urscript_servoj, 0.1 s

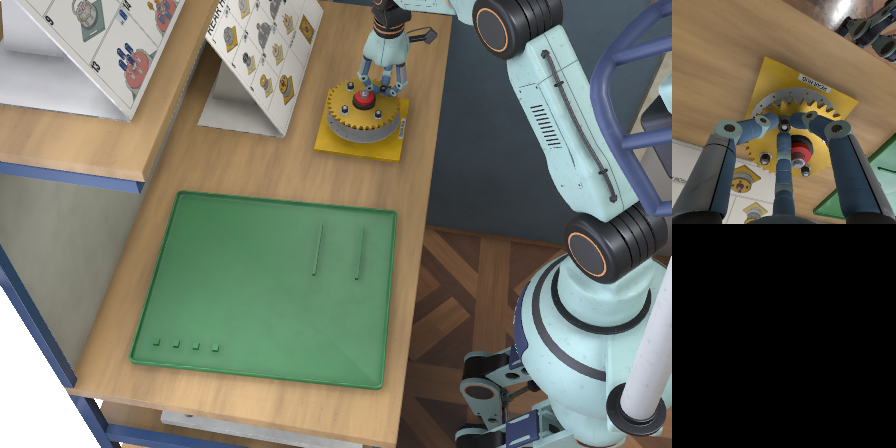R joints 46 35 81 7 58 -134, 390 -415 95, 0 0 -100, 10 99 0, 17, tips 0 -16 147, 14 8 146, -14 8 146. Torso joints 274. Base. Camera 290 795 1255, 9 -59 -81, -98 -17 1
servoj([0.8086, 0.6189, 1.4120, 0.1217, 1.0171, -2.3376])
rq_move(225)
set_thumb([0.000, -0.016, 0.147])
set_index([0.014, 0.008, 0.146])
set_middle([-0.014, 0.008, 0.146])
set_torso([0.274])
set_base([0.000, 0.000, 0.0000])

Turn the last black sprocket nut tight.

servoj([0.8086, 0.6190, 1.4119, 0.1217, 1.0170, -2.3244])
rq_move(240)
set_thumb([0.000, -0.011, 0.147])
set_index([0.010, 0.006, 0.146])
set_middle([-0.010, 0.006, 0.146])
